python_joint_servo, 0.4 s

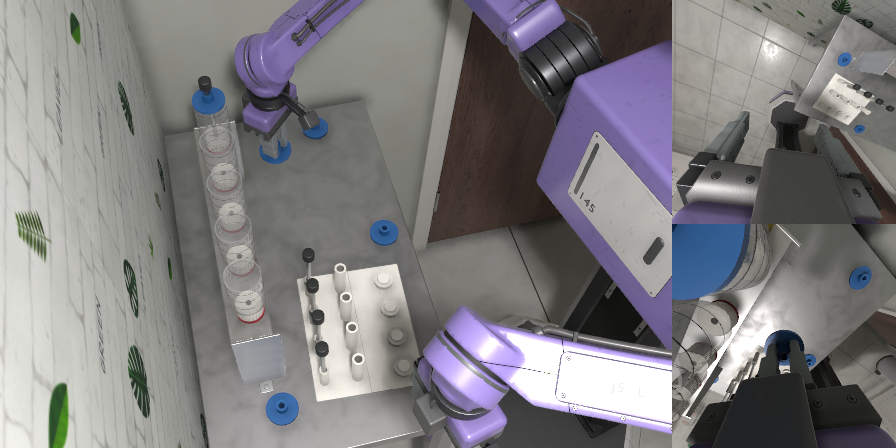R joints 154 75 14 102 -52 -89 97, 453 -466 982, 0 0 -100, -83 -56 0, 18. L joints 147 26 46 93 -12 -97 72, 494 143 1184, 0 0 -100, 0 -100 0, 94. Torso joints 794. Base. Camera 719 317 2020, -24 -48 -85, -90 44 0
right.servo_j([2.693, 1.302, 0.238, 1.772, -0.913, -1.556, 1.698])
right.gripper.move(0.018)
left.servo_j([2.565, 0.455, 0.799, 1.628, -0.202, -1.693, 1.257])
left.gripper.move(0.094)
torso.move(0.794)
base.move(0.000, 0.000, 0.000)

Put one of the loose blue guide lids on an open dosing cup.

right.servo_j([2.626, 1.015, 0.398, 1.659, -0.610, -1.628, 1.748])
right.gripper.move(0.012)
left.servo_j([2.564, 0.455, 0.799, 1.626, -0.201, -1.694, 1.257])
